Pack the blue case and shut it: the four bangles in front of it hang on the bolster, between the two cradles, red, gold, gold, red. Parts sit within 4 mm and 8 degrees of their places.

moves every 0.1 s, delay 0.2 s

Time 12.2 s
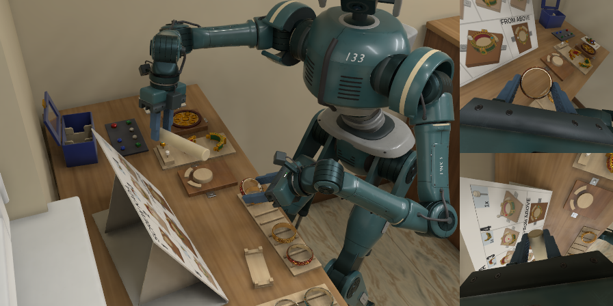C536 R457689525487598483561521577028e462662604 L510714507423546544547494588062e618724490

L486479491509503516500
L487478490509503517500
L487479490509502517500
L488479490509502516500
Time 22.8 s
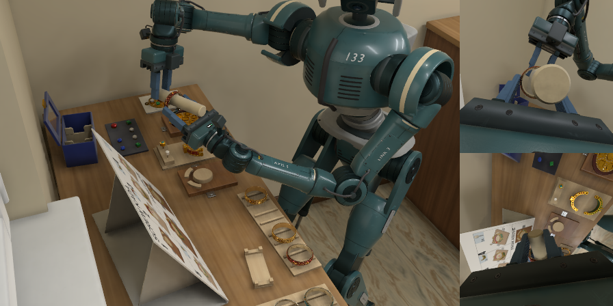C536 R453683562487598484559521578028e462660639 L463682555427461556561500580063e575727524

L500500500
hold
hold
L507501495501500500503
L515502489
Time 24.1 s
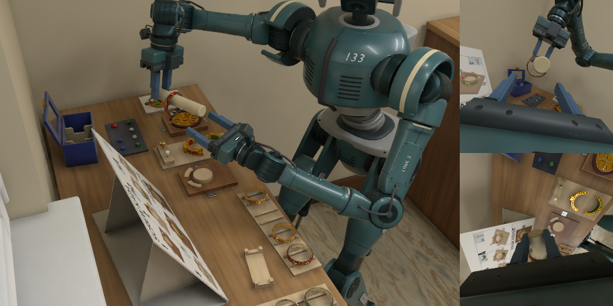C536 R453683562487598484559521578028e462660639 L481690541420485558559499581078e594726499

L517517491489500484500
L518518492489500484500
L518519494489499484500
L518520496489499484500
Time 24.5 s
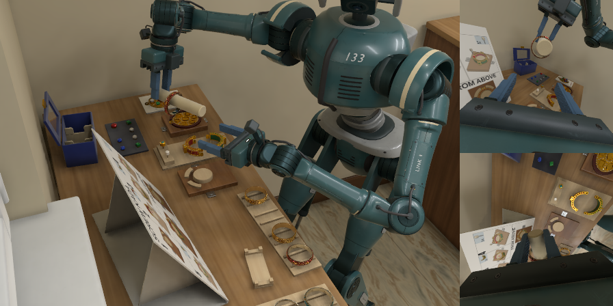C536 R453683562487598484559521578028e462660639 L488697537419513558558499581078e600717485

L518521497489499484500
L518521498489499484500
L518521498489499484500
L519521498490499484500
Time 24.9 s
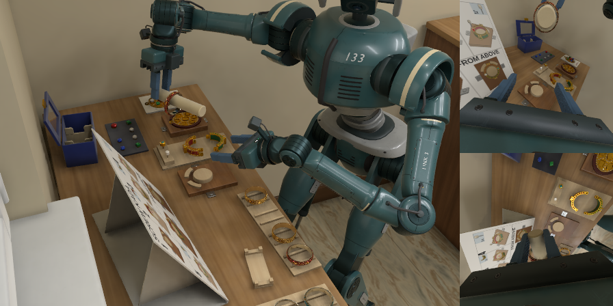C536 R453683562487598484559521578028e462660639 L496706536425540552556499583078e602712480

L519521498490499484500
L520521498489499484500
L520519497489499484500
L520520497489499483500
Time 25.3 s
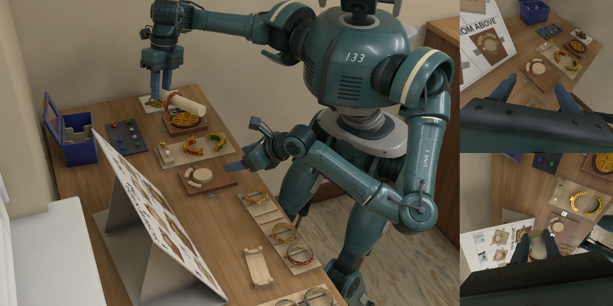C536 R453683562487598484559521578028e462660639 L504715535436564543554499584078e600707477

L520520497489499484500
L520520498489500484500
L517522498490500485500
L513524497491499486500
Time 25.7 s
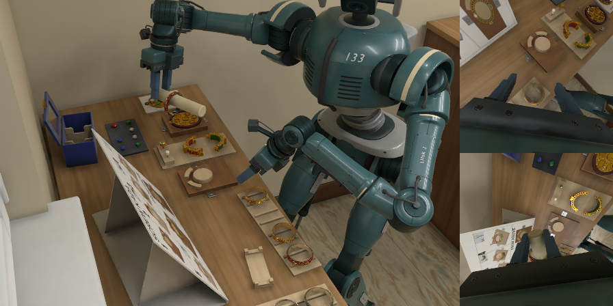C536 R453683562487598484559521578028e462660639 L512723534452583530553500585078e596703476

L507516498494499491500
hold
L500501500
hold
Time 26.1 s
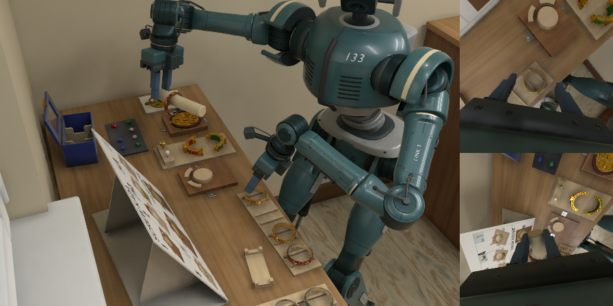C536 R453683562487598484559521578028e462660639 L516730533464591522552500585078e592702476

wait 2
L500505500
L500510501
L500518501500501500500
L500522500
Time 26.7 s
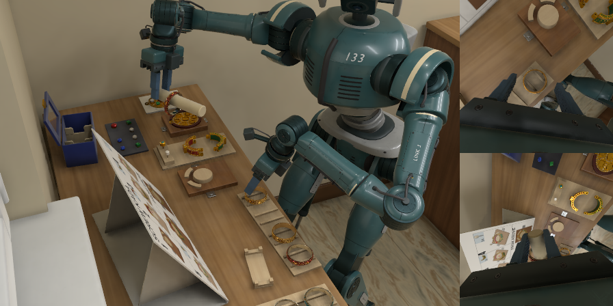C536 R453683562487598484559521578028e462660639 L515732533464591522552500585078e593703477

L500521499
L500516500
L500510500
L500506500500500500471
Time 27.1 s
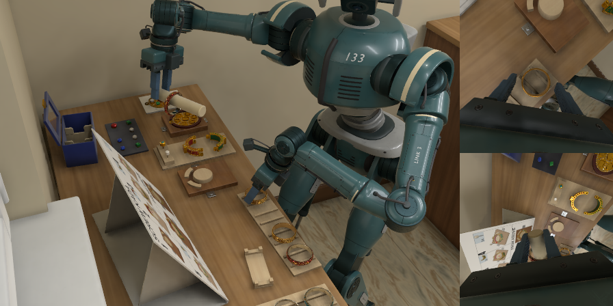C536 R453683562487598484559521578028e462660639 L515740533464591522553500585078e595706478

hold
L500500500
hold
hold
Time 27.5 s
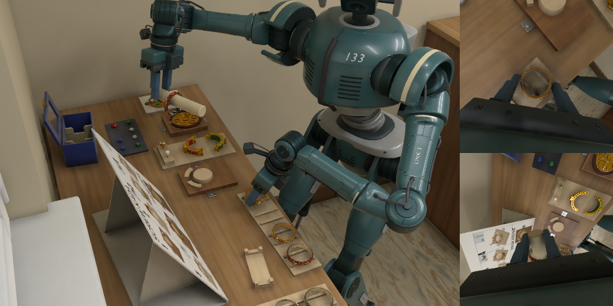C536 R453683562487598484559521578028e462660639 L515742533464591522553500585061e596707478

hold
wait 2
L500493500
L499484501501500501500
L497473501504500506500
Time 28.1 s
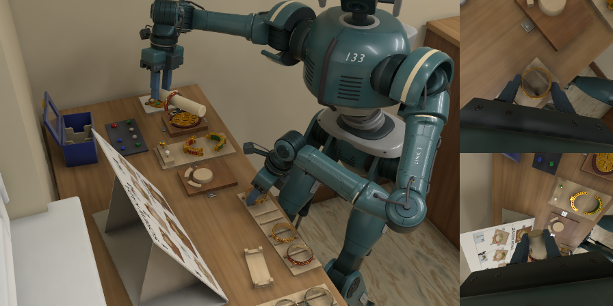C536 R453683562487598484559521578028e462660639 L515742533464591522553500585060e596707478

L494465502508500512500
L491466502511501515500
L489472502511501516500
L488477501511501516500
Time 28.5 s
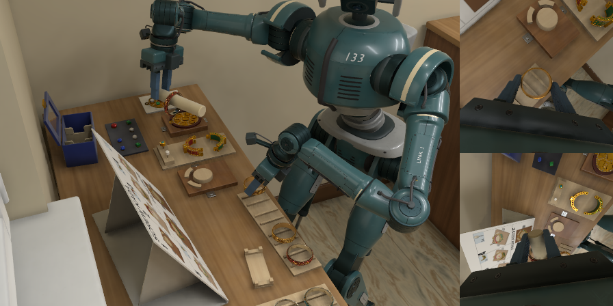C536 R453683562487598484559521578028e462660639 L514731533457586527553500585060e597705476

L487477501511501516500
L487477501511501515500
L487477501510501515500
L487477500510501515500
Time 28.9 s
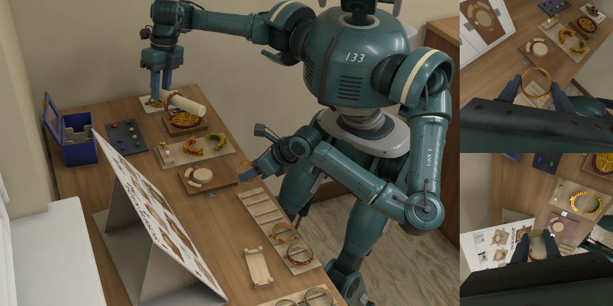C536 R453683562487598484559521578028e462660639 L509719534438566542555498583060e606708476

L487477500511501516500
L488477500511501516500
L489477501511500516500
L489476501511500516500
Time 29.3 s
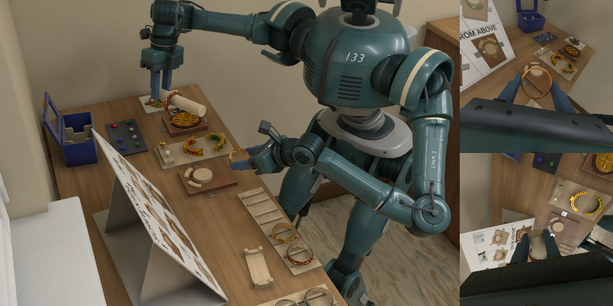C536 R453683562487598484559521578028e462660639 L503709534426543552557498582060e609711478

L488475500511501516500
L489476499510501515500
L489476499511501515500
L489476500511501515500
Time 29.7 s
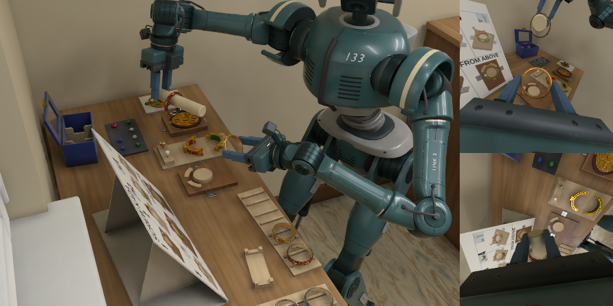C536 R453683562487598484559521578028e462660639 L498699534420517557558498582060e610715481

L489476499510501515500
L490476500510500516500
L491477500511500516500
L489480503511501516500
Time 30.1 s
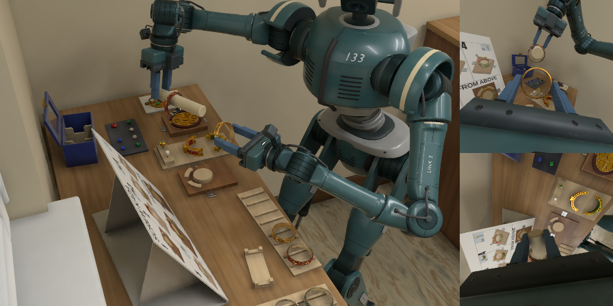C536 R453683562487598484559521578028e462660639 L494689534420490559559499580060e606723489

L488484505510501515500
L489490507508501512500
L492495506506500509500
L495498504503500505500
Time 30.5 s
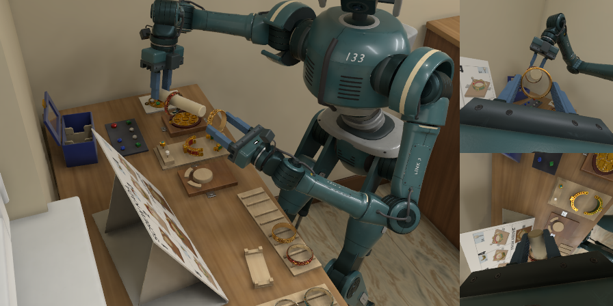C536 R453683562487598484559521578028e462660639 L490682534425467557560499580060e600730503

hold
L500500500500500500500
hold
L499501502
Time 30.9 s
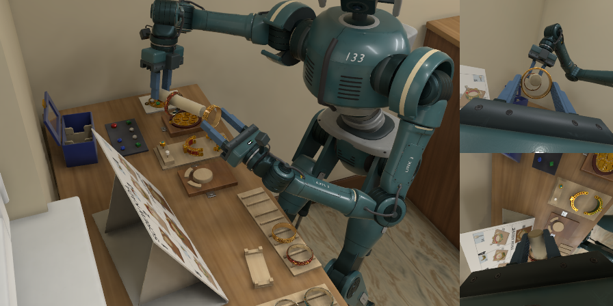C536 R453683562487598484559521578028e462660639 L488680536428457555560500580060e596733511

L494501506
L487501511
L478501517
L472502521
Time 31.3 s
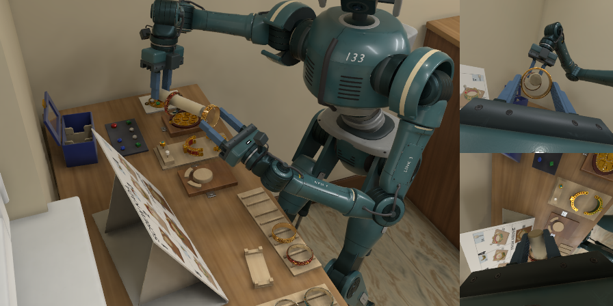C536 R453683562487598484559521578028e462660639 L485681538428457555560500580060e594733512

L470502523
L470502523500500500500
L472502521
L477501518
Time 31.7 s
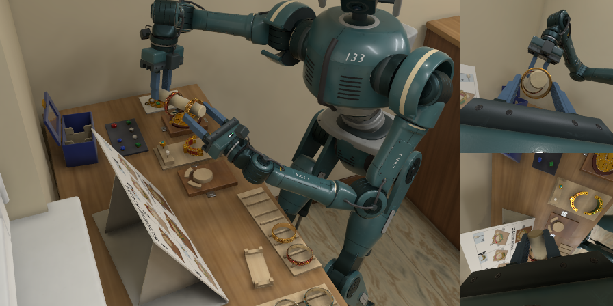C536 R453683562487598484559521578028e462660639 L473682547428457555561500580060e583731519

L484501512
L491500507
L496500503
L499500501500500500515
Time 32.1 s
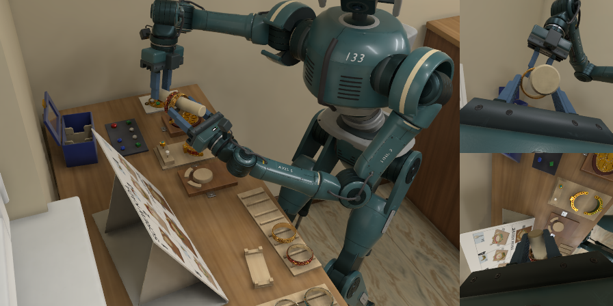C536 R453683562487598484559521578028e462660639 L465682553428457555561500580060e577728524

L500500500
hold
hold
hold
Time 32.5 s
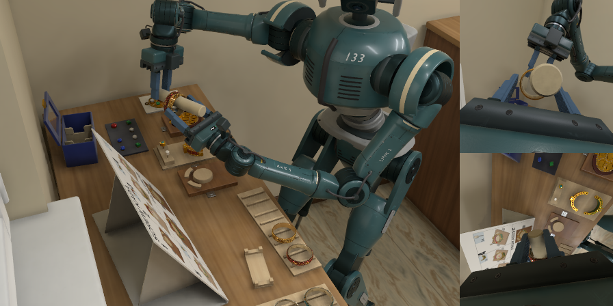C536 R453683562487598484559521578028e462660639 L465682553428457555561500580075e576728524

hold
L508502494500500500503
L517504487
L527508479498500498500
L531511476496500495500
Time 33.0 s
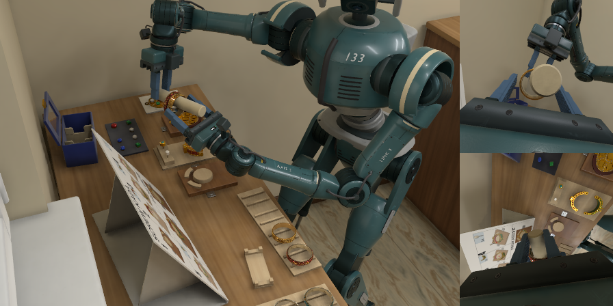C536 R453683562487598484559521578028e462660639 L467682552428457555561500580078e580730522

L530516477493499490500
L526518479491499486500
L524519481490499485500
L523519481490499485500
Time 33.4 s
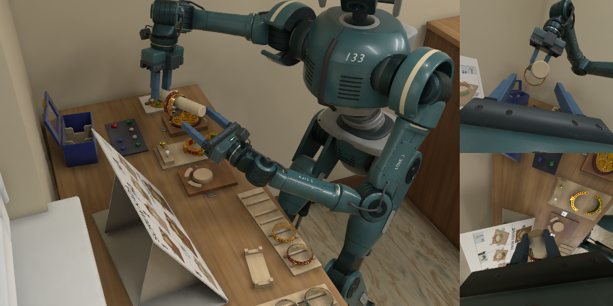C536 R453683562487598484559521578028e462660639 L479688543424469557560499580078e594729504

R500499500 L523519480490499484500
L523519479489499484500e525470459
L523518479489499484500e523473468
L523518480490499484500
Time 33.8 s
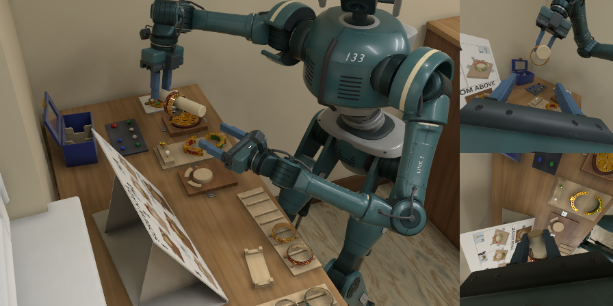C536 R453683562487598484559521578028e462660639 L489696534419496558558498581078e606718484

L524518479490499483500
L524518479489499484500
L524518478489499484500
R500500500 L525518478490499484500
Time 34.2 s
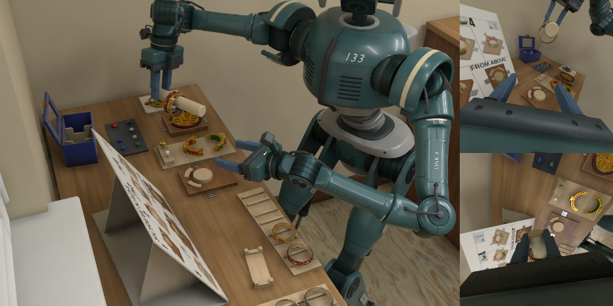C536 R453683562487598484559521578028e462660639 L498703527419521556556497583078e612710477

L525518478489499484500
L525518479489499484500
L525518478489499484500
L526517477490499484500
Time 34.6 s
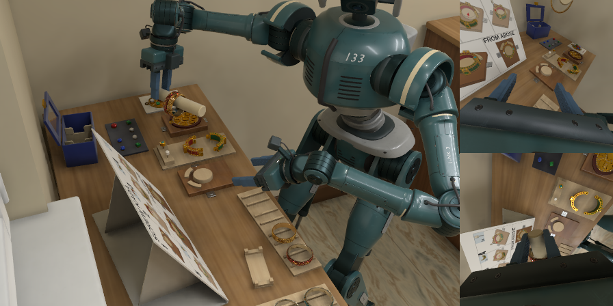C536 R453683562487598484559521578028e462660639 L509711517428550548554498584078e621699470

L526517477490499483500
L526517478489499483500
L526517478489499484500
L526517477489499484500
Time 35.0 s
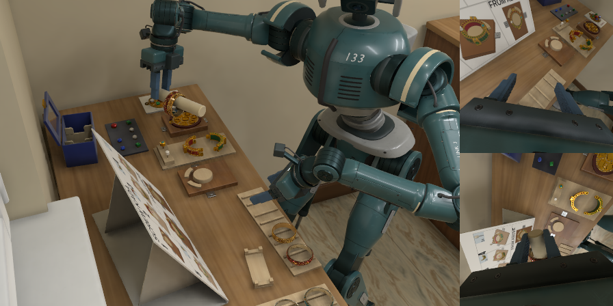C536 R453683562487598484559521578028e462660639 L519718508439569539553498585078e624694468

L522520481490499485500
L516522486491499487500
L509515493495500491500
L503505498498500497500
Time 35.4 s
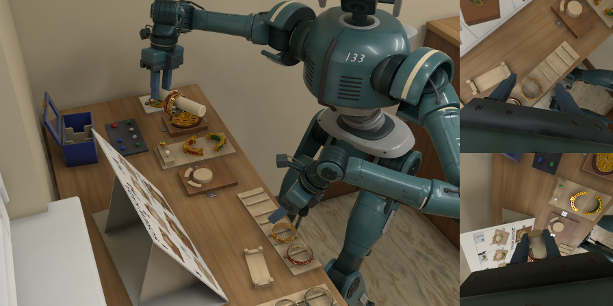C536 R453683562487598484559521578028e462660639 L529725499457586526551500586078e625690466

hold
hold
L499505500
L499511500500500499500
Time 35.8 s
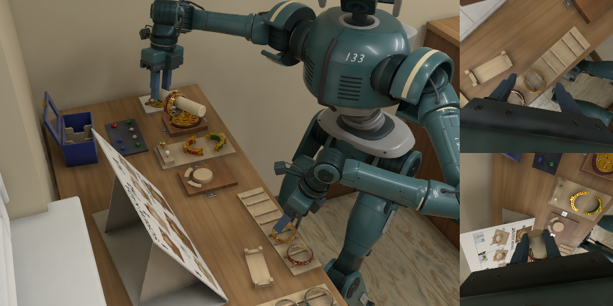C536 R453683562487598484559521578028e462660639 L532729497463590521551500586078e624690466

L500519501
L500523500
L500522500
L500518500
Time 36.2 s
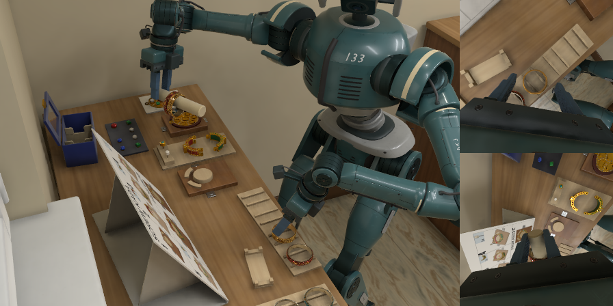C536 R453683562487598484559521578028e462660639 L531735498464591521551500586078e624692467

L500512500
L500507500500500500471
hold
hold
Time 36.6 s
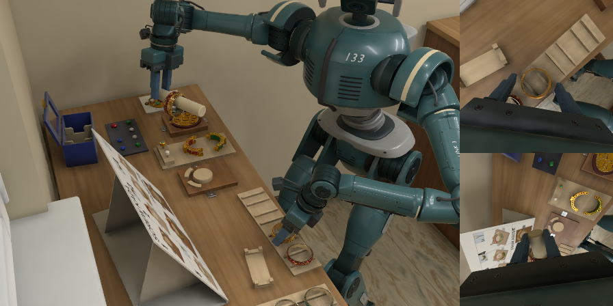C536 R453683562487598484559521578028e462660639 L531741498464591521551500586078e624694468

L500499500
hold
hold
hold
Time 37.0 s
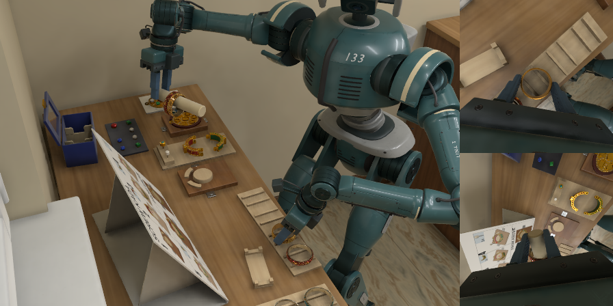C536 R453683562487598484559521578028e462660639 L531742498464591521551500586060e624695468

L500493500
L499484500501500501500
L496473503504500506500
L493466506508500512500e513490498
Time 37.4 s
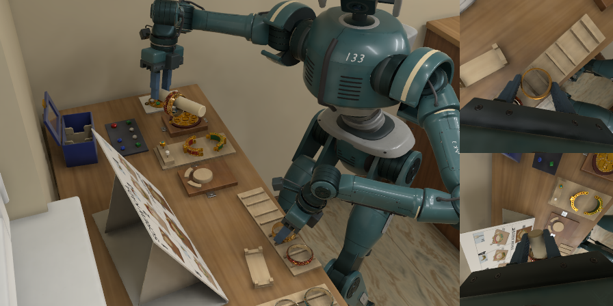C536 R453683562487598484559521578028e462660639 L531739498463590522551500586060e624694468

L488467511510501515500
L483473514510501516500
L480477517510501516500
L480478518511501516500
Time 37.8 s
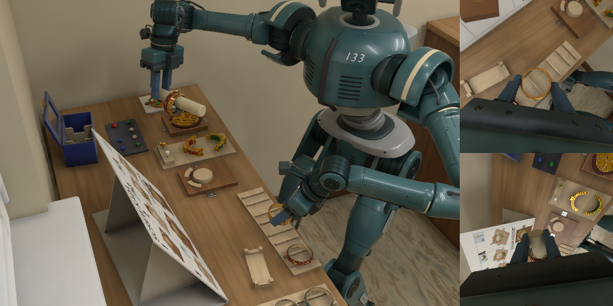C536 R453683562487598484559521578028e462660639 L527727501450580531551499586060e628691467

L480478518511501516500
L480478517511501516500
L480477517510501516500
L480477517510501516500
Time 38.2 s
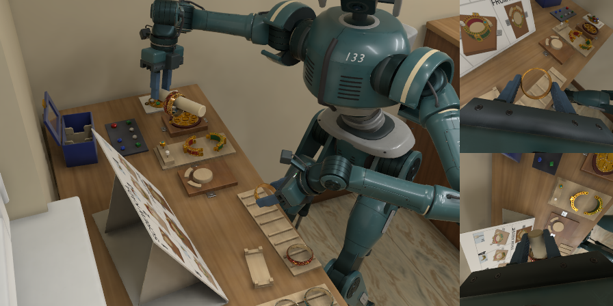C536 R453683562487598484559521578028e462660639 L519718508434561543553498585060e629695469

L481478517510501515500
L481478516510501515500
L482477517510501516500
L482476517511501516500
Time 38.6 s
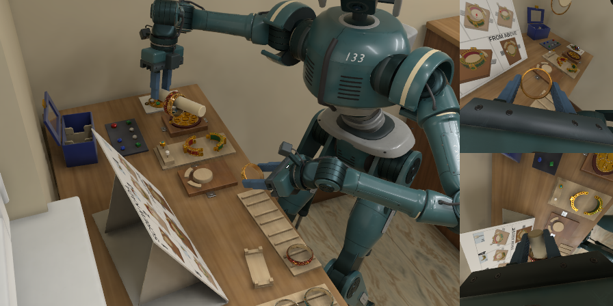C536 R453683562487598484559521578028e462660639 L510707516422535552555497583060e625702472

L482477516511501515500
L482477516510501516500
L482477517510501516500
L483477517510501516500
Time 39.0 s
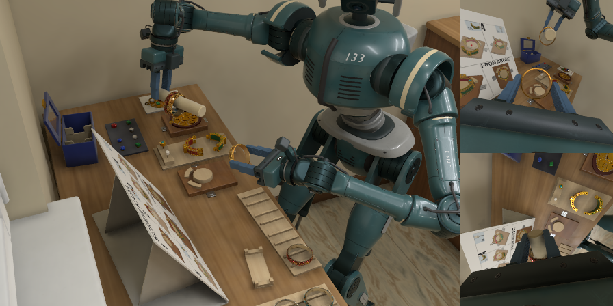C536 R453683562487598484559521578028e462660639 L503698522419512557557497582060e621709476

L483476516510501516500
L483476516510501516500
L483478516510502515500
L483481516510502515500
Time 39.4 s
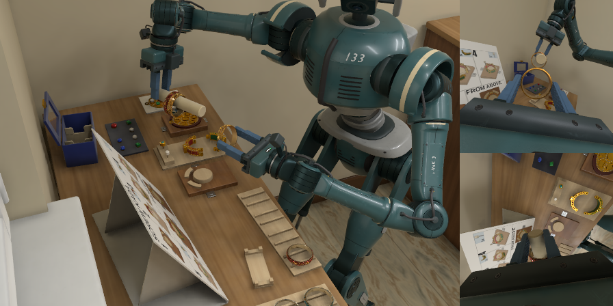C536 R453683562487598484559521578028e462660639 L496688529420484558559499581060e612721486

L484486514509501513500
R500500500499500499500 L487491511508500511500
L492496507
hold
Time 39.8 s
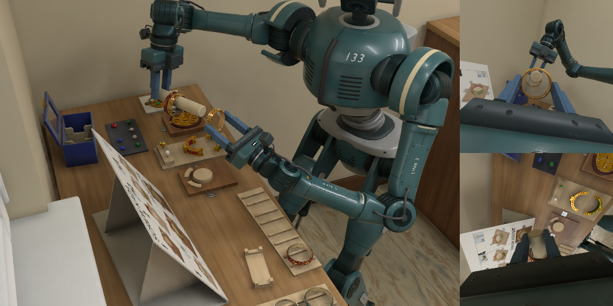C536 R453683562487598483559521578028e462660639 L488681535427459555560499580060e598732507

hold
hold
hold
L495500505
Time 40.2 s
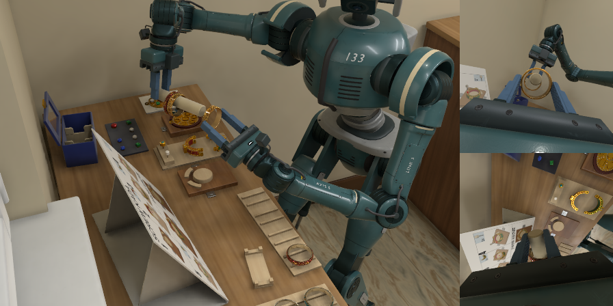C536 R453683562488598483559521578028e462660639 L488681536428457554560499580060e597733509

L488500510
L480500516499501500500
L475501519
L473501521
